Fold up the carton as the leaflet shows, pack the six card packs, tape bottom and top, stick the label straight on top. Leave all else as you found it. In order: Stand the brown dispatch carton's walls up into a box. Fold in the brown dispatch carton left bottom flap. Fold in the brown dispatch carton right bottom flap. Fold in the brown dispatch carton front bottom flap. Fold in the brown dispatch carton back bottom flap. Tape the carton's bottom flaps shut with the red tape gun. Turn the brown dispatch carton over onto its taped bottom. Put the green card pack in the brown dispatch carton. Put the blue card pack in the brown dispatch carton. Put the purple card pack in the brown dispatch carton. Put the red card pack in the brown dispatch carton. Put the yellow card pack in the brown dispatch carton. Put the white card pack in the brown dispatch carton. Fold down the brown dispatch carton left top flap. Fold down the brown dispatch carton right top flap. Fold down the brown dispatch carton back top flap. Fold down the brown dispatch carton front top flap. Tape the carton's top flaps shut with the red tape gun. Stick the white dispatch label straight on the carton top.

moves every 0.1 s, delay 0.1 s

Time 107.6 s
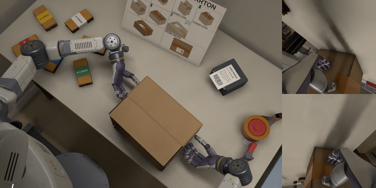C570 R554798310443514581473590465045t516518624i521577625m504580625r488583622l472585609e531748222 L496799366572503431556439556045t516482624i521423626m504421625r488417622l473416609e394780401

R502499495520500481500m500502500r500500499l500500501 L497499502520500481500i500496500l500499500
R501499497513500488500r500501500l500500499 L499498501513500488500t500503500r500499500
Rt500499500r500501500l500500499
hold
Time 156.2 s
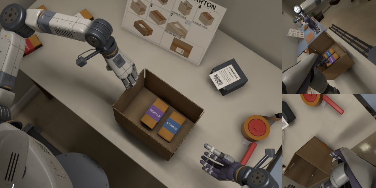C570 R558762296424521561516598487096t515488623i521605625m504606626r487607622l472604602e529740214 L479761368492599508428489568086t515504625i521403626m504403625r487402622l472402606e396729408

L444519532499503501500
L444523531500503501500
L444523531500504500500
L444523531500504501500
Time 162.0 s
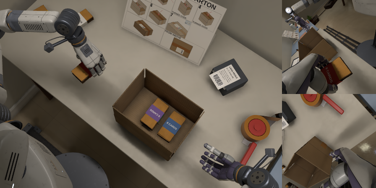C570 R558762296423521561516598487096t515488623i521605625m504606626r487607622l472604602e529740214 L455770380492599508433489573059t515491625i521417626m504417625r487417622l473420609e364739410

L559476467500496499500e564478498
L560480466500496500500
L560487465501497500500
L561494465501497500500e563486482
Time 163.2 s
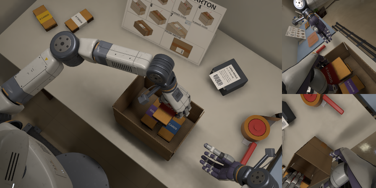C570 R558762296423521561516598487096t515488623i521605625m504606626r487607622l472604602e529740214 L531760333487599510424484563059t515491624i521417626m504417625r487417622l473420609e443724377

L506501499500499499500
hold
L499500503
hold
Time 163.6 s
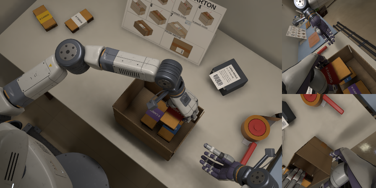C570 R558762296424521561516598487096t515488623i521605625m504606626r487607622l472604602e529740214 L534760332487599510423484562059t515491624i521417626m504417625r487417622l473420609e448723369

hold
L502500499
hold
hold
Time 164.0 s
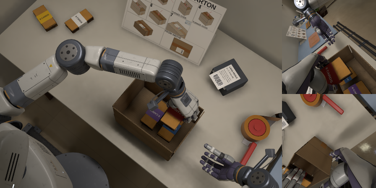C570 R558762296424521561516598487096t515488623i521605625m504606626r487607622l472604602e529740214 L535760331488599510423484562059t515491624i521417626m504417625r487417622l473420609e448723369

hold
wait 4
L500523500
L500546500
L500558501
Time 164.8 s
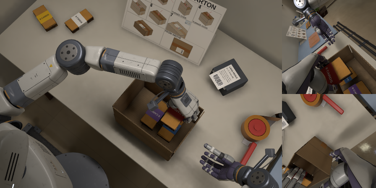C570 R558762296424521561516598487096t515488623i521605625m504606626r487607622l472604602e529740214 L535763331488599510423484562059t515491624i521417626m504417625r487417622l473420609e448725369

L500557501e499527508
L499557500e499527506
L499556500e499528504
L500552500e500526501
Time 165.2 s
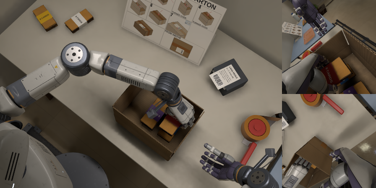C570 R558762296424521561516598487096t515488623i521605625m504606626r487607622l472604602e529740214 L535788331487599510423484562059t515491624i521417626m504417625r487417622l473420609e448738373

L500546500t500491500i500504500m500503500
L500535500t500497500i500501500m500501500r500501500l500501500
L500523500t500501500i500499500m500499500r500499500l500499500
L500511500t500503500i500497500m500497500r500496500l500496500
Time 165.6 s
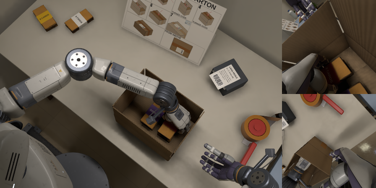C570 R558762296424521561516598487096t515488623i521605625m504606626r487607622l472604602e529740214 L535807332487599510423484562060t515492624i521417626m504417625r487417622l473420609e448748373

Lt500504500i500495500m500495500r500494500
Lt500506500i500493500m500493500r500492500l500489499
Lt500504500i500495500l500492499
Lt500501500
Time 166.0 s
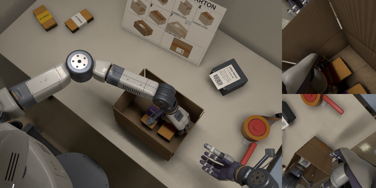C570 R558762296424521561516598487096t515488623i521605625m504606626r487607622l472604602e529740214 L535810332488599510423484562070t515497624i521411626m504411625r487411622l473413609e448750373

Ll500498499
Ll500499500
Ll500501501
Lm500499500l500500501
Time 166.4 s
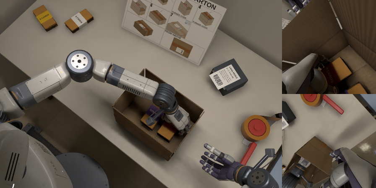C570 R558762296424521561516598487096t515488623i521605625m504606626r487607622l472604602e529740214 L535810332488599510423484562074t515498624i521409626m504409625r487408622l473407608e448750373

L499499500l500499500
hold
hold
hold
hold
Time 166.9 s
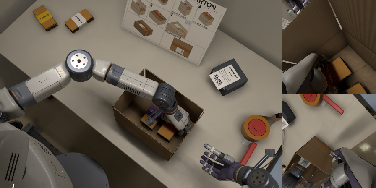C570 R558762296424521561516598487096t515488623i521605625m504606626r487607622l472604602e529740214 L534810332488599510423484562074t515498624i521409626m504408625r487408622l473407608e448749373

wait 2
L500496500
L500472500
Re500499500 L500446501e499470503
L500433501e498461501
L499432500
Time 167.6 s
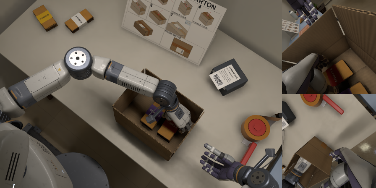C570 R558762296423521561516598487096t515488623i521605625m504606626r487607622l472604602e529740214 L535799332488599510423484562074t515498624i521409626m504408625r487408622l473407608e447743374

L499433499
L498435502t500506500i500494500m500494500r500494500l500495498
L487450512500497500500e487472509
L473466525500493499500e473479528
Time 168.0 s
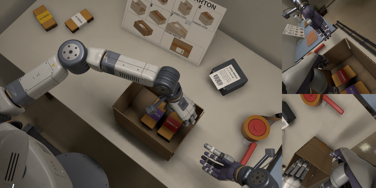C570 R558762296424521561516598487096t515488623i521605625m504606626r487607622l472604602e529740214 L534770332488599510423484562077t515499625i521407626m504407625r487407622l473405607e447729372

L460482537499490499500e459487542
L452493544499489499500e449494547
L450498546499488499500e445497544
L449498546499488499500e442499539
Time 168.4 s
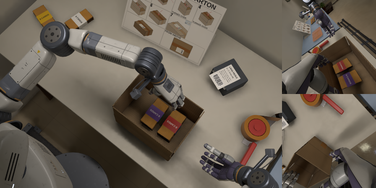C570 R558762296424521561516598487096t515488623i521605625m504606626r487607622l472604602e529740214 L519761346489599508415486552086t515504624i521403626m504403625r487402622l473402606e432723388

L449498545499488499500e442501532
L449498546499488500500e440503527
L450501545499488500500e439506522
L450504545499488500500e440508517
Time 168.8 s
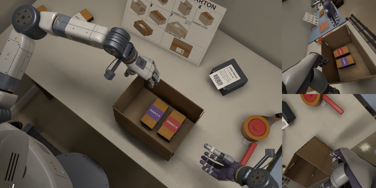C570 R558762296424521561516598487096t515488623i521605625m504606626r487607622l472604602e529740214 L499760366490599504407489536086t515504624i521403626m504403625r487402622l473402606e407723403

L451510544500488500500e442510512
L451514544500488500500e441513508
L451519543500488501500e442516504
L452520543500488501500e445515499
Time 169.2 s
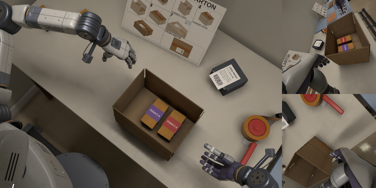C570 R558762296424521561516598487096t515488623i521605625m504606626r487607622l472604602e529740214 L478763385490600502402490519086t515504624i521403626m504403625r487402622l473402606e381727410

Re500497501 L453521543500489501500e447516496
L452521544500489500500e449516492
L452521543500488500500e452515489
L451522543500488501500e454513486
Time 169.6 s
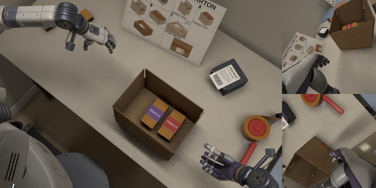C570 R558762296424521561516598487096t515488623i521605625m504606626r487607622l472604602e529739214 L458772404490599500401490502086t515504624i521403626m504403625r487402622l473402606e358734409

L452522543501489501500
L453521544501489500500
L452521543500488500500
L451521543500488500500
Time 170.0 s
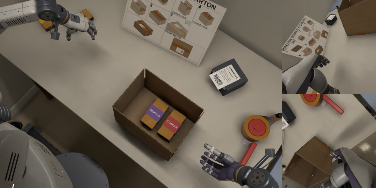C570 R558762296424521561516598487096t515488623i521605625m504606626r487607622l472604602e529739214 L438781422490599499402490485086t515504624i521403626m504403625r487402622l473402606e340740403

L452521543500488500500
L452521543500488501500
L453521543500489501500
L452522543501489500500
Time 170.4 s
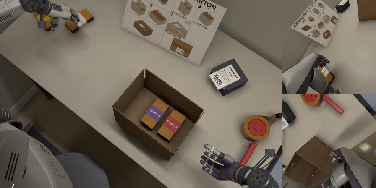C570 R558762296424521561516598487096t515488623i521605625m504606626r487607622l472604602e529739214 L418790441490599496406490468086t515504624i521403626m504403625r487402622l473402606e329743397

L451522544501488500500
L451521543501488500500
L452521543500488500500
L455520540500489501500
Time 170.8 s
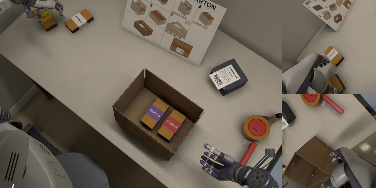C570 R558762296424521561516598487096t515488623i521605625m504606626r487607622l472604602e529739214 L399799460491599495412490453086t515504624i521403626m504403625r487402622l473402606e325744394

L472513526501493501500
L490505509
L500500500
hold
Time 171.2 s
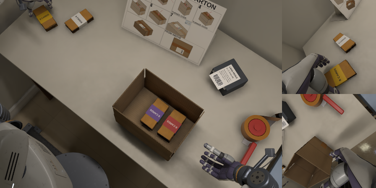C570 R558762296424521561516598487096t515488623i521605625m504606626r487607622l472604602e529739214 L386805472491599494418489444086t515504624i521403626m504403625r487402622l473402606e326744394

L500499500500500500500
hold
L500500500
hold
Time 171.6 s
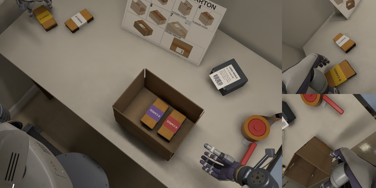C570 R558762296424521561516598487096t515488623i521605625m504606626r487607622l472604602e529739214 L386805471491599494418489444086t515504624i521403626m504403625r487402622l473402606e326744394

hold
hold
hold
hold
L501513499
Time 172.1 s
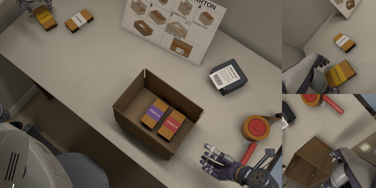C570 R558762296424521561516598487096t515488623i521605625m504606626r487607622l472604602e529739214 L386805471491599494418489444086t515504624i521403626m504403625r487402622l473402606e326744394

L502526498
L503533498
L503531498t500494500i500504500m500506500r500505500l500505502
L502520498t500488500i500511500m500512500r500511500l500510504
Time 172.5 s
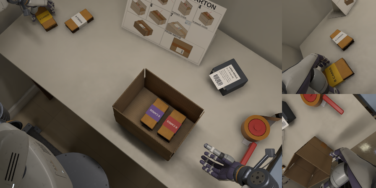C570 R558762296424521561516598487096t515488623i521605625m504606626r487607622l472604602e529739214 L387815471491599494418489444086t515504624i521403626m504403625r487402622l473402606e327745395

Lt500489500m500512500r500511500
Lt500491500i500510500m500505500r500510500l500508502
Lt500496500i500503500m500505500r500505500
L500500501t500502500i500499500
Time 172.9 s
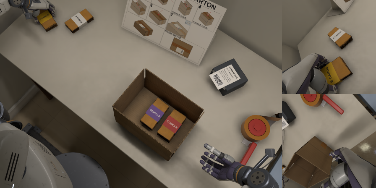C570 R558762296424521561516598487096t515488623i521605625m504606626r487607622l472604602e529739214 L388818470491599494418489444063t515492625i521415626m504414625r487415622l473414610e328745396

Lt500496500i500501500m500501500l500502499
L500500500t500489500i500504500m500501500r500501500
Lt500483499i500507500m500502500r500502500
L502492498500501500500t500486499m500503499
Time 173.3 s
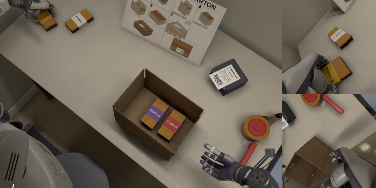C570 R558762296424521561516598487096t515488623i521605625m504606626r487607622l472604602e529739214 L388818470491599494418489444061t516491625i521415626m504415626r487416622l473417609e328745396

L508472493500502500500t500486499i500508499m500505499l499502500
L518458484500505500500m500506499
L531461471500509500500
L542471461500511500500
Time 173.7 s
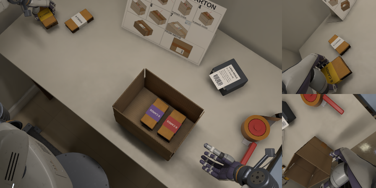C570 R558762296424521561516598487096t515488623i521605625m504606626r487607622l472604602e529739214 L393807465491599495415490448059t516490625i521416625m504416625r487416622l472418609e326744394

L546476458499512500500
L548477458499513500500
L548477457499514500500t499488499i500507500m500504500
L547477457500513500500
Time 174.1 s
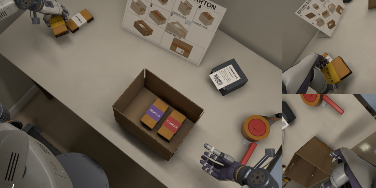C570 R558762296424521561516598487096t515488623i521605625m504606626r487607622l472604602e529739214 L411796447490599497407489464059t516490625i521416625m504416625r487416622l472419609e326743395

L547476457500513500500
L547477458499513500500
Re499500500 L547477458499513500500e526495516
L547477457499513499500e530493516
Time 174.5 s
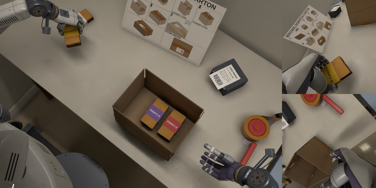C570 R558762296424521561516598487096t515488623i521605625m504606626r487607622l472604602e529739214 L431786429489599498402489483059t515490625i521416625m504416626r487416622l472418609e334743400

L546476458500513499500e535493517
L546477457500513500500e540494517
L547477457500513500500e545490516
L548477457499513500500e548488514
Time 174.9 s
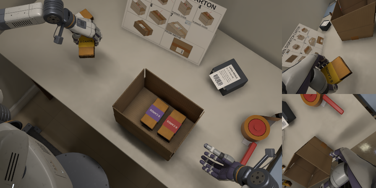C570 R558762296424521561516598487096t515488623i521605625m504606626r487607622l472604602e529740214 L450776410489599501401489502059t515490625i521416625m504416626r487416622l472418609e348740406

L547477458499512500500
L547476457500512500500
L546477458500513500500
L547479458500513499500e555486500
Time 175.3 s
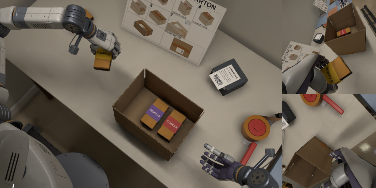C570 R558762296424521561516598487096t515488623i521605625m504606626r487607622l472604602e529740214 L469767392489599503403489520059t515490625i521416625m504416626r487416622l472418609e370735411

L547482457500513500500e558484495
L548487456501513501500e561484490
L550493454501513503500
L550498455502513504500
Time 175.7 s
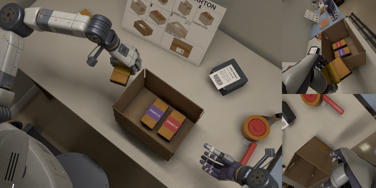C570 R558762296424521561516598487096t515488623i521605625m504606626r487607622l472604602e529740214 L489760373488599505408487538059t515490625i521416625m504416626r487416622l472418609e395729408

L550501454503514505500
L550501454503514505500e566492464
L550502454503513505500e563492457
L542501461502511503500t498488499i500506500m501504499e552494459
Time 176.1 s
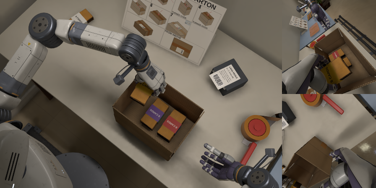C570 R558762296424521561516598487096t515488623i521605625m504606626r487607622l472604602e529740214 L509760353482598512419479555059t515490625i521416625m504416626r487416622l472418609e423726395

L523501478501507501500
L506500494
hold
hold
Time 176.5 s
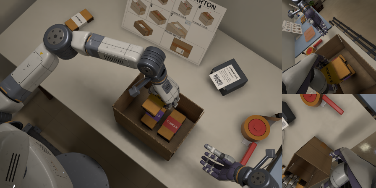C570 R558762296424521561516598487096t515488623i521605625m504606626r487607622l472604602e529740214 L518760345481597515425476561059t514490625i521416625m504416625r487416622l472418609e436724384

Lt500487499i500507500r501503499
hold
L501500500
hold
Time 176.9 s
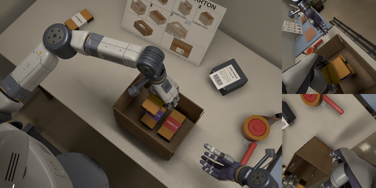C570 R558762296424521561516598487096t515488623i521605625m504606626r487607622l472604602e529740214 L518760345481597515425476561059t515490625i521416626m504416625r488417621l472418609e436725384

L500500500
hold
hold
hold
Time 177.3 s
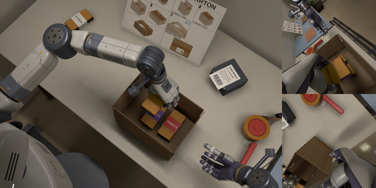C570 R558762296424521561516598487096t515488623i521605625m504606626r487607622l472604602e529740214 L518760345481597515424476561059t515490625i521416626m504416625r488417621l472418609e436725384

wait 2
Lt501486499l500501500
L500511500
L500532500
L500548501
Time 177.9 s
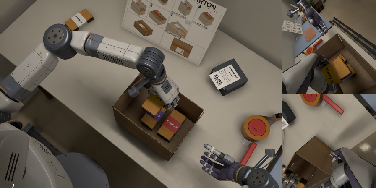C570 R558762296424521561516598487096t515488623i521605625m504606626r487607622l472604602e529740214 L518764345482597515424476561059t515490625i521416626m504416625r488417621l472419609e436725384

L500552501e500525506
L500551500e499524505
L500551499e500523503
L500548499
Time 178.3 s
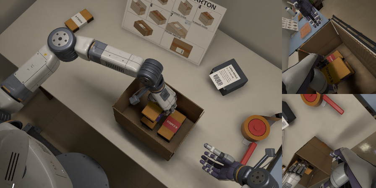C570 R558762296424521561516598487096t515488623i521605625m504606626r487607622l472604602e529739214 L518785345481597515425476561059t516490625i521416626m504416625r488417621l472419609e436736387

L500541500
L500532500500500500500t500493500i500503500m500502500r500501500
L500523500t500501500i500501500m500501500r500501500
L500513500t500502500i500498500m500498500r500498500l500498500
